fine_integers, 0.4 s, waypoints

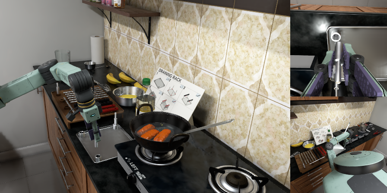R 641 -412 118, 20 2 -98, -5 100 1, 14. Base. Camera 364 -1333 699, 43 81 -39, 89 -46 4
64123,-41204,11756,-715,29338,225,1442,0,0,0

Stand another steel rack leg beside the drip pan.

64344,-41861,8593,-699,29305,87,759,-3,9,1
